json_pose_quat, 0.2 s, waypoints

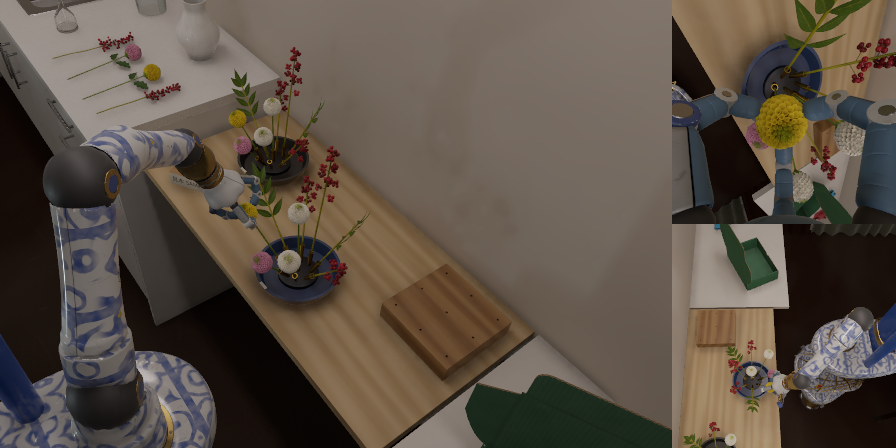R 483 277 992, 47 -12 -87, 63 -65 43, 41, tips 0 -31 133, 24 13 132, -24 13 132. Base. Camera 39 -532 1911, 46 53 -72, 79 -60 6
{"arm": {"position": [0.483, 0.277, 0.992], "rotation": [0.153, 0.885, 0.392, 0.198], "gripper": 0.041, "thumb": [0.000, -0.031, 0.133], "index": [0.024, 0.013, 0.132], "middle": [-0.024, 0.013, 0.132]}, "base": [0.000, 0.000, 0.000]}

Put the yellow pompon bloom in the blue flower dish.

{"arm": {"position": [0.492, 0.267, 0.965], "rotation": [0.153, 0.887, 0.385, 0.201], "gripper": 0.026, "thumb": [0.000, -0.030, 0.133], "index": [0.022, 0.011, 0.131], "middle": [-0.021, 0.012, 0.131]}, "base": [0.000, -0.001, 0.000]}
